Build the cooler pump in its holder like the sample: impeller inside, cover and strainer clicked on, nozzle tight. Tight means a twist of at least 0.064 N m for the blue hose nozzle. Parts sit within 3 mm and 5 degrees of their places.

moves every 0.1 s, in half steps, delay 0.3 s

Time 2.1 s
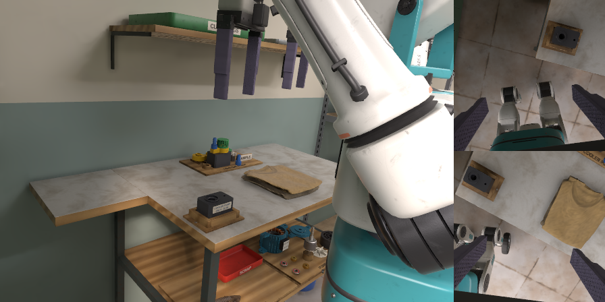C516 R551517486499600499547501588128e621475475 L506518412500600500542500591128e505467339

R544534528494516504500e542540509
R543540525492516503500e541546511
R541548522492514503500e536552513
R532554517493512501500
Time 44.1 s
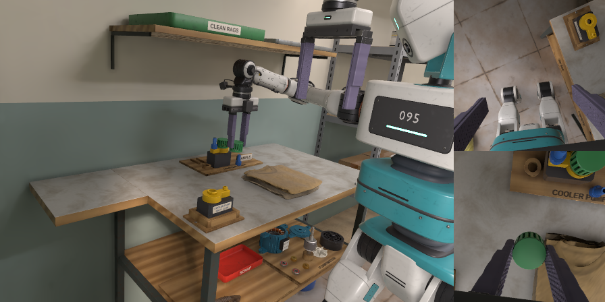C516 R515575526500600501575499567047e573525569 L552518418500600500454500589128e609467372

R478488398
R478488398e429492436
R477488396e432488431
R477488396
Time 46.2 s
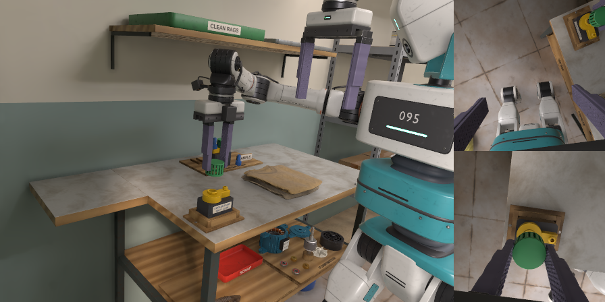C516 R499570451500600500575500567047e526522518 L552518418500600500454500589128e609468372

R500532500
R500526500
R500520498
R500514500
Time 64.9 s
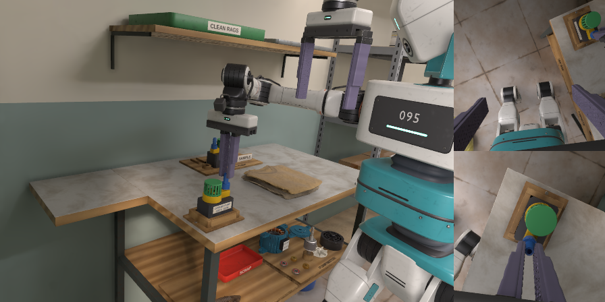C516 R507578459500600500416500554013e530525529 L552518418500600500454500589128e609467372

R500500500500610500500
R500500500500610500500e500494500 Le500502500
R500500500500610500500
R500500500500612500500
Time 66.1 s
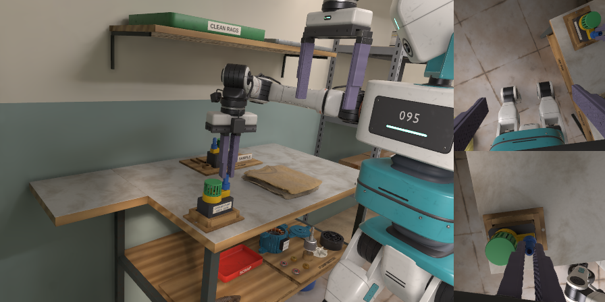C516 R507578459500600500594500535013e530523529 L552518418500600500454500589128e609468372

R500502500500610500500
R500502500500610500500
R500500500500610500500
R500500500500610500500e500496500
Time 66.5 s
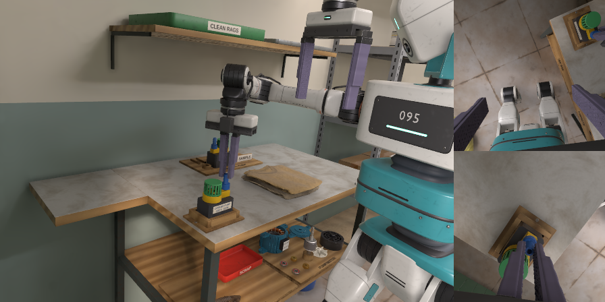C516 R507578459500600500588500453013e530523529 L552518418500600500454500589128e609467372

R500500500500612500500
R500500500500612500500
R500500500500610500500
R500500500500610500500e503492503
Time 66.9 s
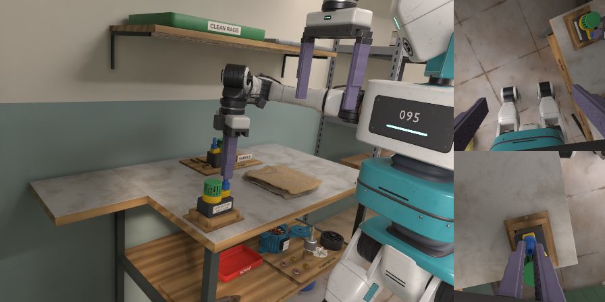C516 R507579459500600500535500406013e530523529 L552518418500600500454500589128e609467372

R500500500500610500500
R500500500500610500500
R500500500500602500500
R500500500500564500500
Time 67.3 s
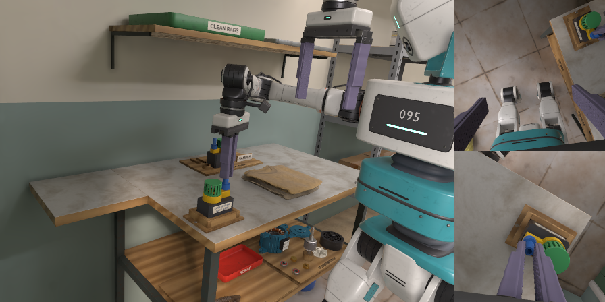C516 R507579459500600500445500417013e530522529 L552518418500600500454500589128e609468372

hold
hold
R500500500500500500500
R500500500500500500510
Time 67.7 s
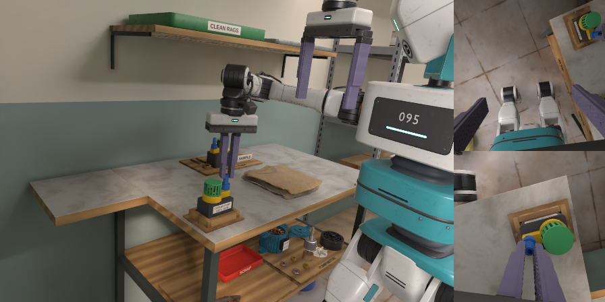C516 R507579459500600500404500471013e531522529 L552518418500600500454500589128e609468372

R500500500500500500507
hold
hold
R500500500500492500500
R500500500500454500500
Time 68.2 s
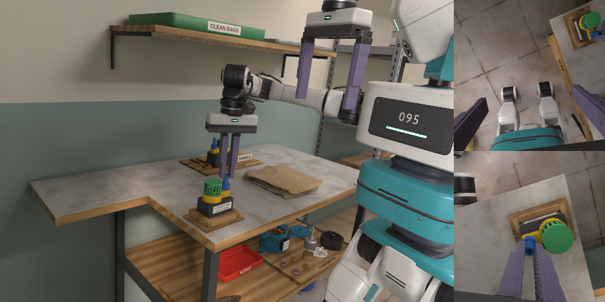C516 R507579459500600500404500472023e531522529 L552518418500600500454500589128e609468372

R500500500500414500500
R500500500500394500500
R500502500500390500500e500496500
R500500500500390502500
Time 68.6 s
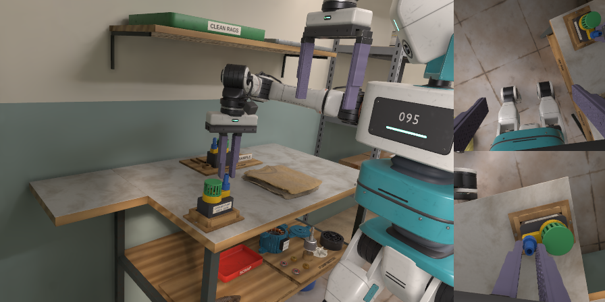C516 R507579459500600500406500465020e531522529 L552518418500600500454500589128e609468372

R500500500500390502500
R500500500500390500500
R500500500500388500500
R500500500500388500500
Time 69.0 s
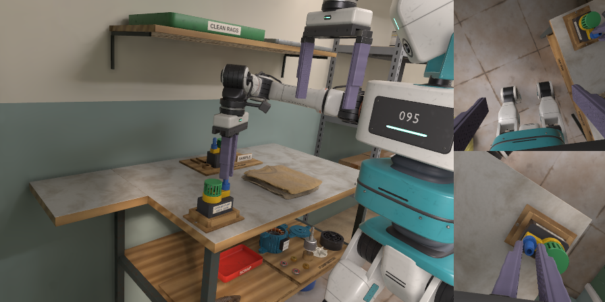C516 R507579459500600500468500405020e530522529 L552518418500600500454500589128e609468372

R500500500500390500500
R500500500500390500500e500496498
R500500500500390500500
R500500500500390500500
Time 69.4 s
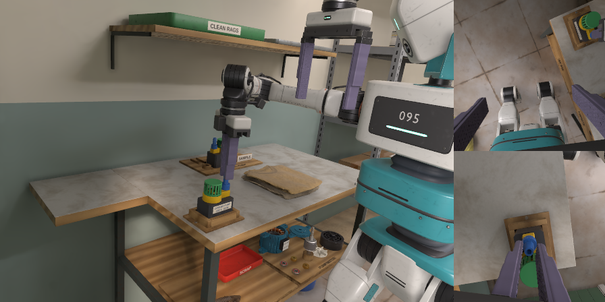C516 R507579459500600500549500413020e530523529 L552518418500600500454500589128e609468372

R500500500500390500500
R500500500500388500500
R500500500500388500500
R500500500500390500500e500500498
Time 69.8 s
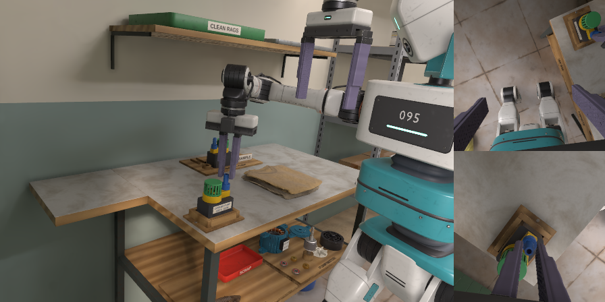C516 R507579459500600500595500468020e530523529 L552518418500600500454500589128e609467372

R500500500500390500500
R500500500500390500500
R500500500502390500500
R500500500502390500500e500496500
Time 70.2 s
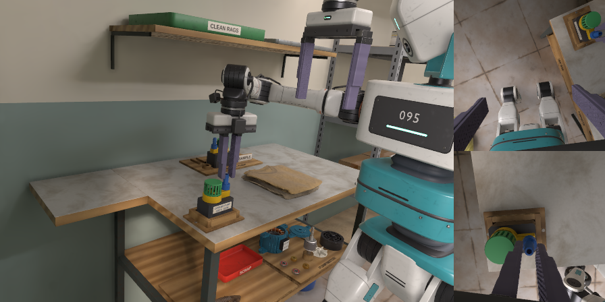C516 R507579459500600500582500558020e530524529 L552518418500600500454500589128e609468372

R500500500500388500500
R500500500500388500500
R500500500500390500500
R500500500500392500500
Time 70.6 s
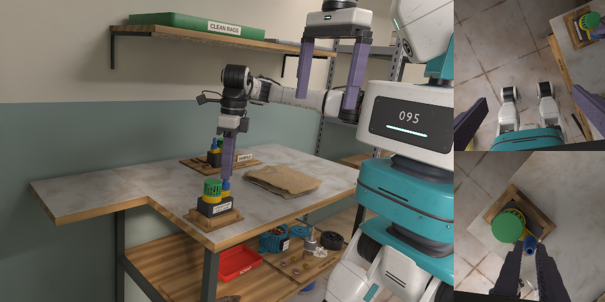C516 R507579459500600500512500599020e530524529 L552518418500600500454500589128e609468372

R500500500500398500500
R500500500500436500500
hold
hold
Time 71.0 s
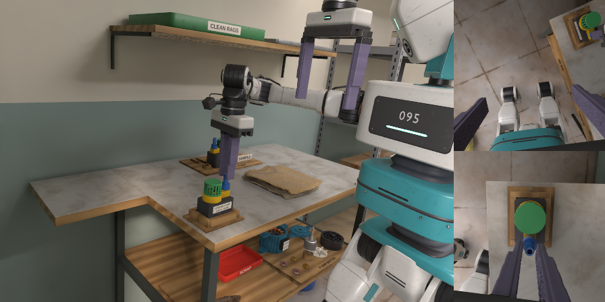C516 R507579459500600500435500576020e530525529 L552518418500600500454500589128e609468372

R500500500500500502480
hold
R500500500500500500500
hold
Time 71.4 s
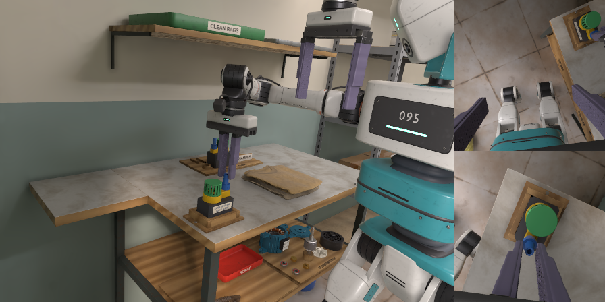C516 R507579459501600500416501554020e530525529 L552518418500600500454500589128e609468372

hold
R500500500
R500500500500508500500
R500500500500546500500e500494500
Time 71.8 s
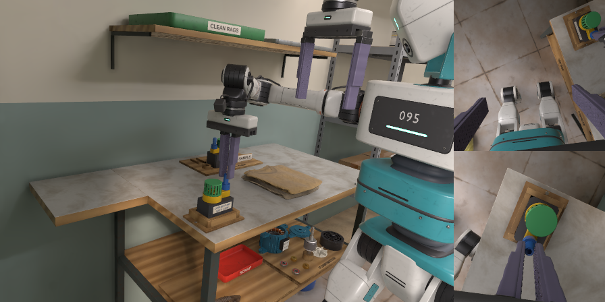C516 R507579459500600500416500554013e530525529 L552518418500600500454500589128e609468372

R500500500500586500500
R500500500500606500500
R500500500500610500500
R500500500500610500500e500494500 Le500502500
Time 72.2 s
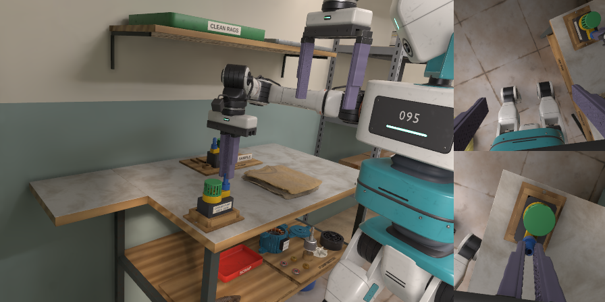C516 R507579459500600500425500566013e530525529 L552518418500600500454500589128e609467372

R500500500500610500500
R500500500500610500500
R500500500500612500500
R500500500500612500500
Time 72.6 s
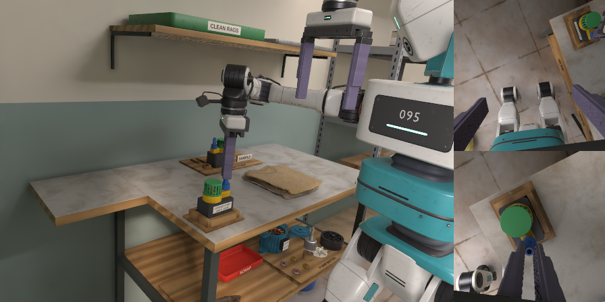C516 R507579459500600500496500600013e530524529 L552518418500600500454500589128e609467371

R500500500500610500500e500494502 Le500502500
R500500500500610500500
R500500500498610500500
R500500500498610500500
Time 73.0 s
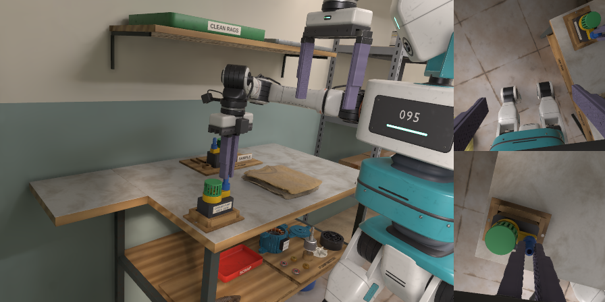C516 R507579459500600500572500570013e530524529 L552518418500600500454500589128e609467372

R500500500500612500500
R500500500500612500500e500496498
R500500500500610500500
R500500500500610500500
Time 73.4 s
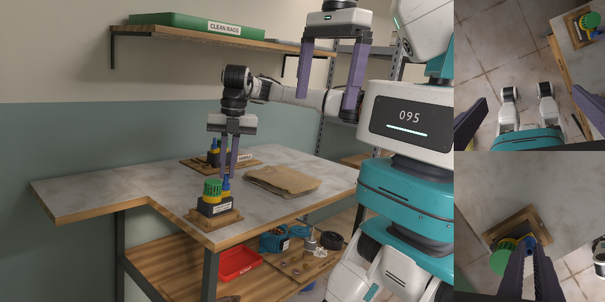C516 R507579459500600500600500494013e530524529 L552518418500600500454500589128e609467372

R500500500500610500500
R500500500500610500500e500494500
R498500500500612500500 Le502500502
R498500500500612500500e500496500
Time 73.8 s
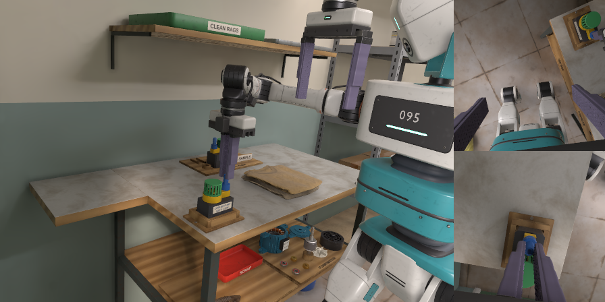C516 R507579459500600500562500422013e530523529 L552518418500600500454500589128e609467372

R500500500500610500500 Le501504504
R500502500500610502500e503492503
R500500500500610500500 Le500504502
R500500500500610500500
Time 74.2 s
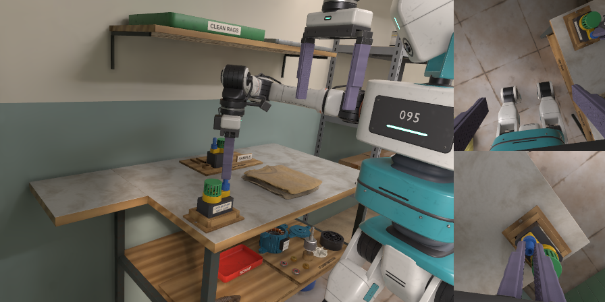C516 R507579459501600500483500401013e530523529 L552518418500600500454500589128e609467372

R500500500500602500500
R500500500500564500500
hold
hold
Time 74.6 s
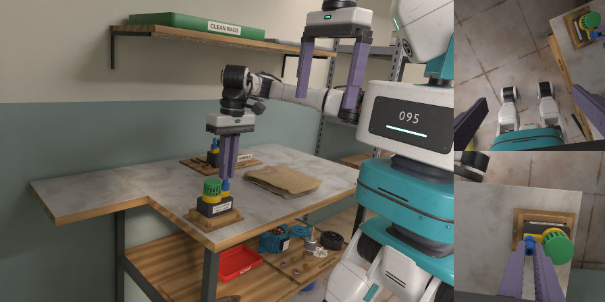C516 R507579459500600500416500446013e531521530 L552518418500600500454500589128e609467372

R500500500500500500500
R500500500500500500510
R500500500500500500507
hold
hold
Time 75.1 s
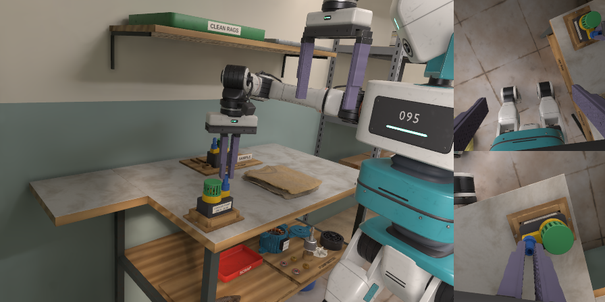C516 R507579459500600500404500472013e531521529 L552518418500600500454500589128e609467372

R500500500500492500500
R500500500500454500500
R500498500500414500500
R500498500500394500500
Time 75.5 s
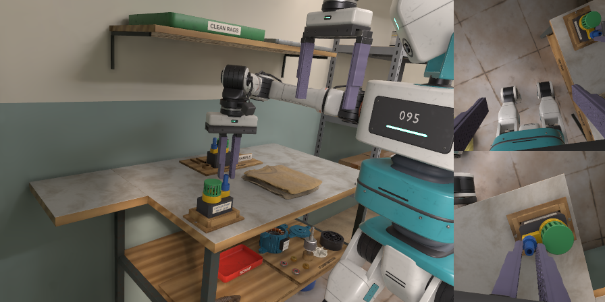C516 R507579459500600500404500471020e531521529 L552518418500600500454500589128e609467372

R500498500500390500500
R500500500500390500500
R500500500500390500500
R500500500500388500500
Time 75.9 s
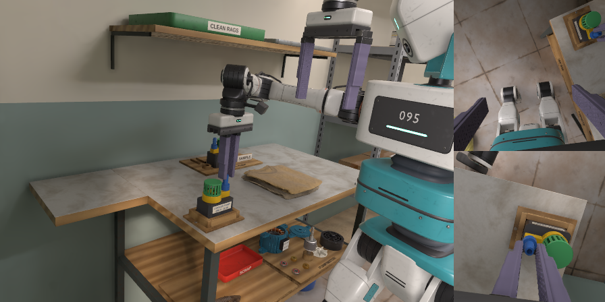C516 R507579459500600500440500420020e530522529 L552518418500600500454500589128e609467372

R500500500500388500500
R500500500500390500500e500498500
R500500500500390500500
R500500500500390500500
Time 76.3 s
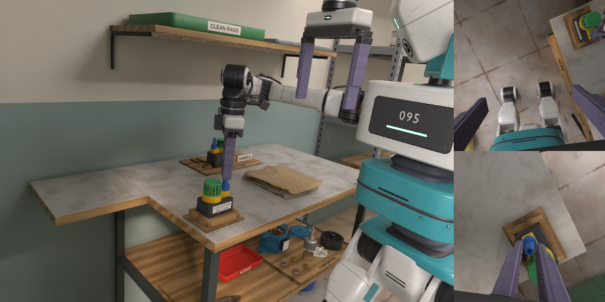C516 R507579459500600500520500402020e530523529 L552518418500600500454500589128e609467372

R500500500500390500500
R500500500498390500500
R500500500500388500500e500500500
R500500500500388500500
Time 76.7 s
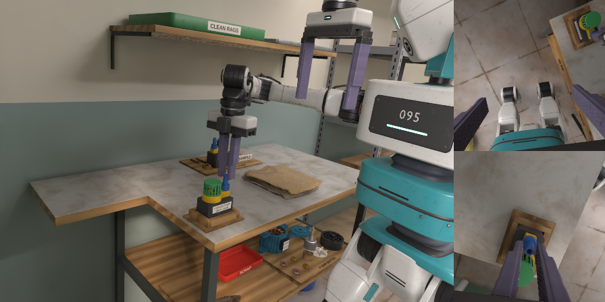C516 R507579459500600501586500449020e530523529 L552518418500600500454500589128e609467372

R500500500500390500500
R500500500500390500500
R500500500500390500500
R500500500500390500500e500496500 Le500502500
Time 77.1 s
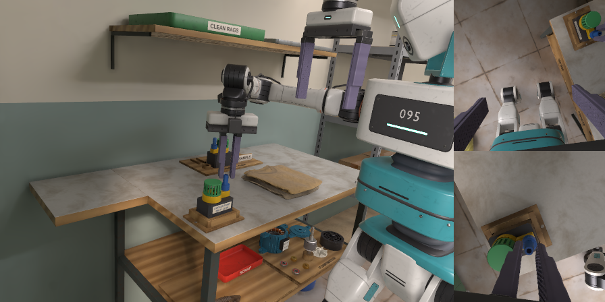C516 R507579459500600500595500530020e530524529 L552518418500600500454500589128e609467372

R500500500502390500500
R500500500500390500500
R500500500500388500500
R500500500500388500500
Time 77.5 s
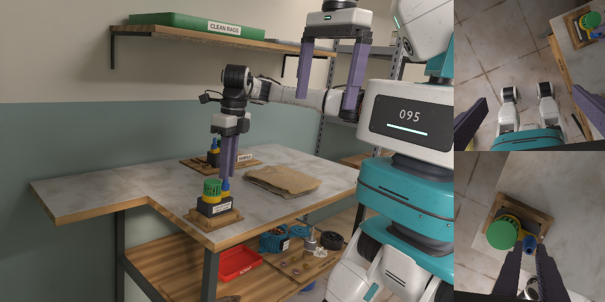C516 R507579459500600500551500586020e530524529 L552518418500600500454500589128e609467372

R500502500500390500500
R500502500500390500500
R500502500500398502500e502494502
R500500500500438502500
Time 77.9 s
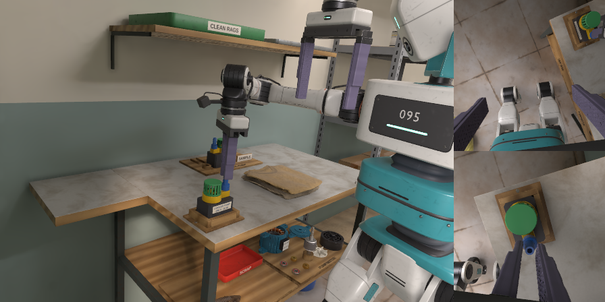C516 R507579459500600500460501592020e530525529 L552518418500600500454500589128e609467372

R500500500500478500500
R500500500
R500500500500500500480
R500500500
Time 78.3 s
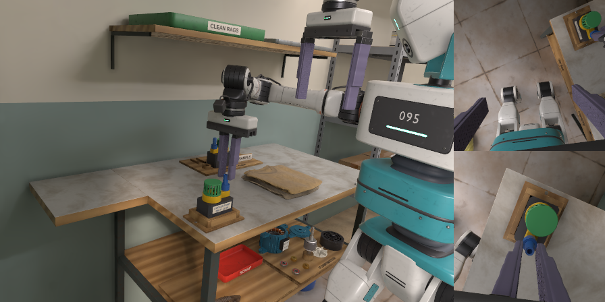C516 R507579459500600500416500554020e530524529 L552518418500600500454500589128e609468372

hold
hold
hold
hold
R500500500500508500500
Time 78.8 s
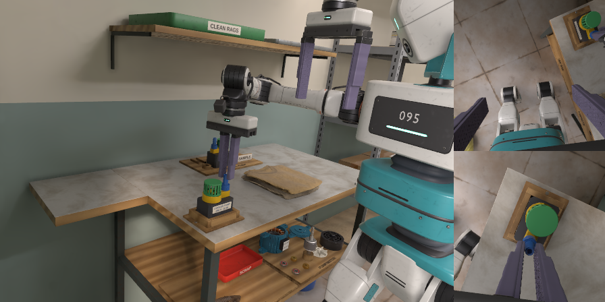C516 R507579459500600500416500554014e530524529 L552518418500600500454500589128e609467372

R500500500500546500500
R500500500500588500500
R500500500500606500500
R500500500500610500500
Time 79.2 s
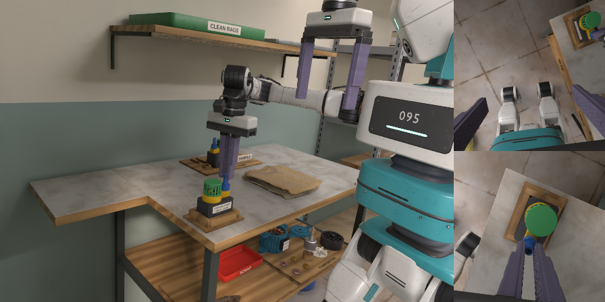C516 R507579459500600500420500559013e530524529 L552518418500600500454500589128e609468372

R500500500500610500500
R500500500500610500500
R500500500500610498500e500496498
R500500500500610498500
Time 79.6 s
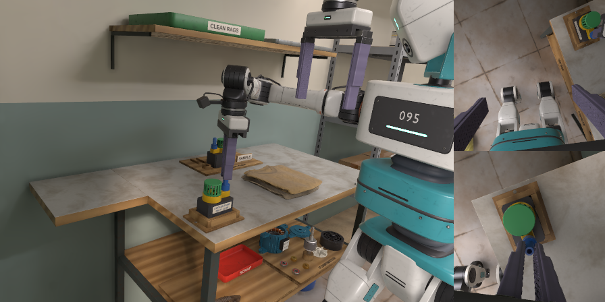C516 R507579459500600500486500599013e530525529 L552518418500600500454500589128e609468372

R500500500500612500500
R500500500500612500500
R500500500500610500500e500494500
R500500500500610500500
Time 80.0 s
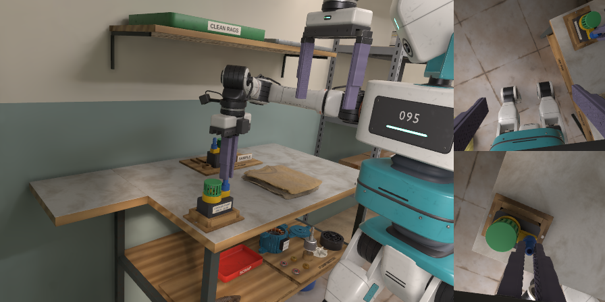C516 R507579459500600500564500577013e530524529 L552518418500600500454500589128e609467372

R500500502500610500500
R500500502500610500500
R500500500500612500500e503494503
R500500500500612500500 Le501504504
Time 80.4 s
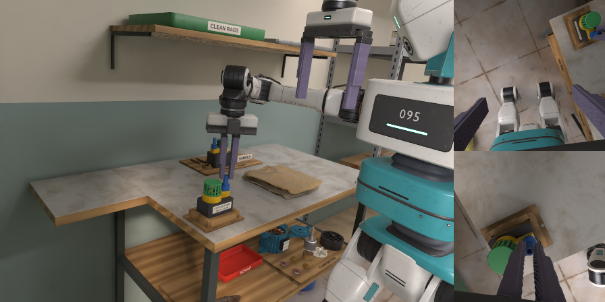C516 R507579459500600500600500504013e530524529 L552518418500600500454500589128e609467372

R500500500500610500500
R500500500500610500500
R500500500500610500500
R500500500500610500500
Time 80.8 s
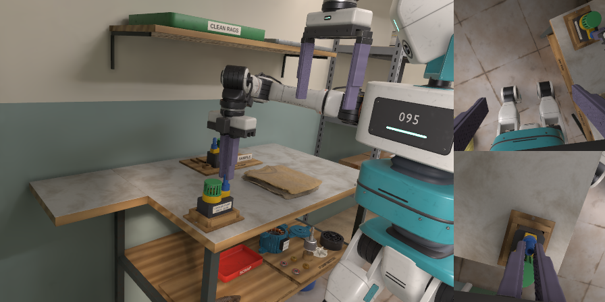C516 R507579459501600500570500428013e530523529 L552518418500600500454500589128e609468372

R500500500500612500500
R500500500500612500500
R500500500500612500500
R500502500500612500500
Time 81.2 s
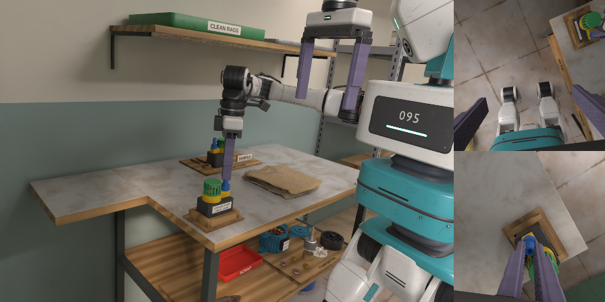C516 R507579459500600500494500400013e530522529 L552518418500600500454500589128e609467372

R500502500500612500500
R500502500500604500500
R500504500500566500500
hold
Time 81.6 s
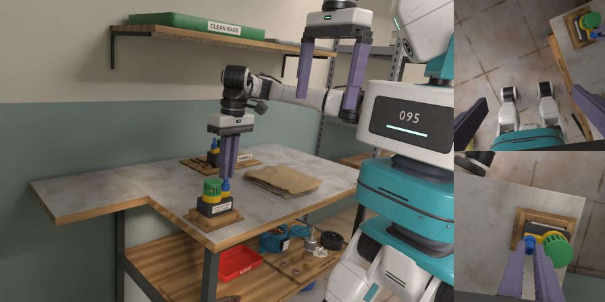C516 R507579459500600500422500437013e530523530 L552518418500600500454500589128e609467372

hold
R500504500500502498500
hold
hold
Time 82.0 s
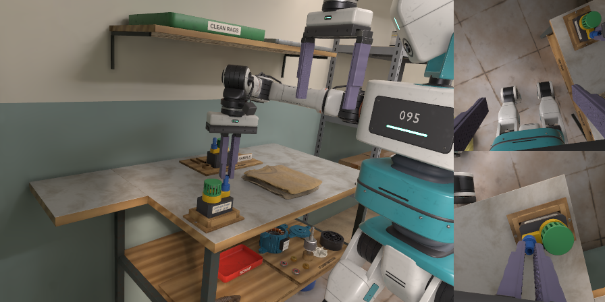C516 R507579459500600500404500471013e530523530 L552518418500600500454500589128e609467372

R500500500
hold
hold
hold
R500500500500500500510
R500500500500500500507
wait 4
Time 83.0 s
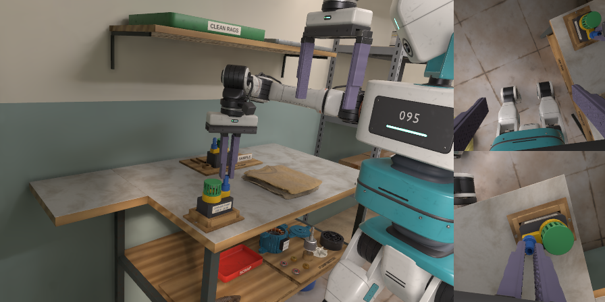C516 R507579459500600500404500472013e531523530 L552518418500600500454500589128e609467372

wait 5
R500500502
hold
hold
R500486500
R500470500502500500511
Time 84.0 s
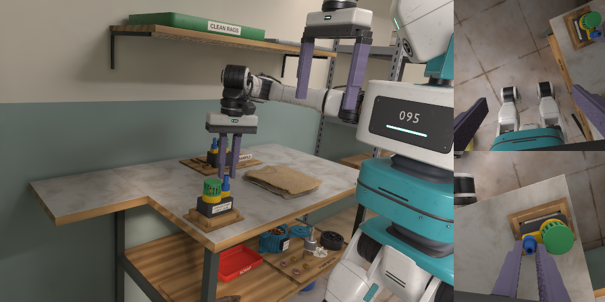C516 R507579459500600500404500472020e531523530 L552518418500600500454500589128e609467372

R504454499
R508442498500500500524
R514436499e501472496
R522438499500500500533e506456499
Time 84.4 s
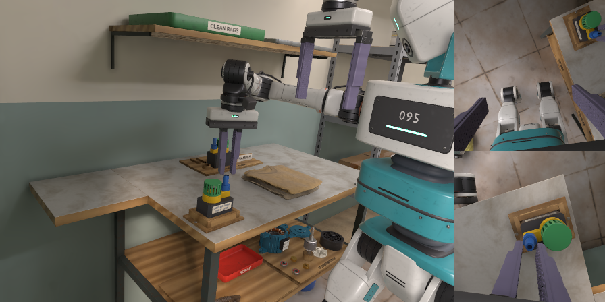C516 R507575459500600500404500472020e530522529 L552518418500600500454500589128e609467372

R524446499e508452500
R524456497500500500504e508460500
R520468498e506472499
R514478499e504482499
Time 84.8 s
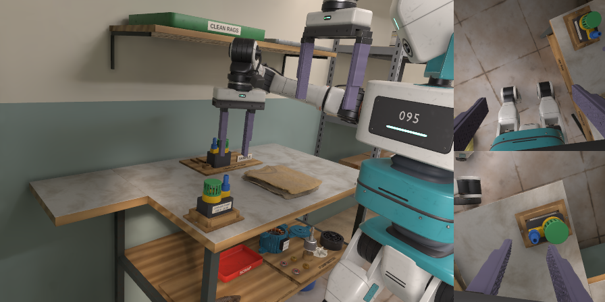C516 R511561459500600500404500472053e531515528 L552518418500600500454500589128e609467372

R508488500e502490498
Re502494500
hold
hold
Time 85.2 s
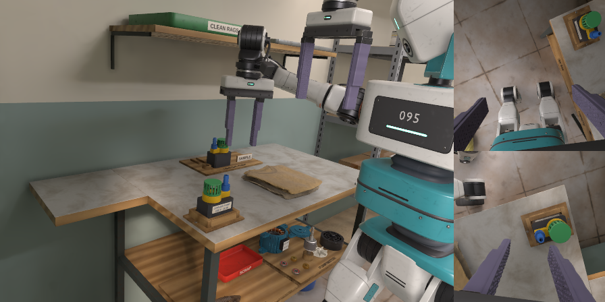C516 R515555458500600500404500472057e532508528 L552518418500600500454500589128e609467372

hold
hold
hold
hold
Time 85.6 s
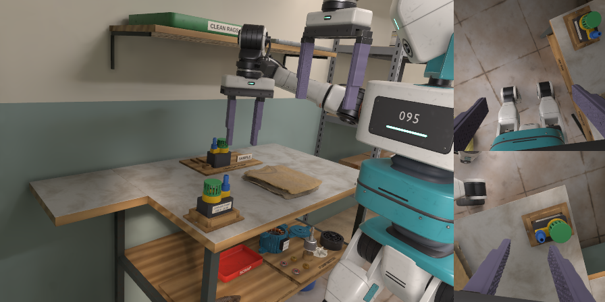C516 R515555458500600500404500472057e533508529 L552518418500600500454500589128e609467372

hold
hold
hold
hold
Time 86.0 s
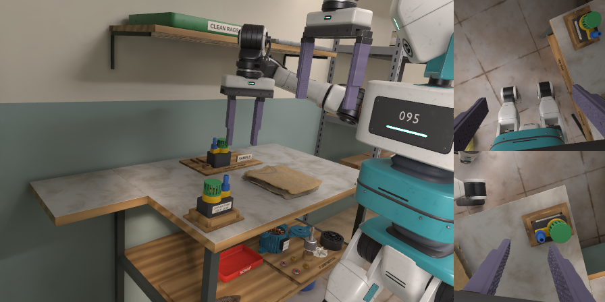C516 R515555458500600500404500472057e533508529 L552518418500600500454500589128e609467372

hold
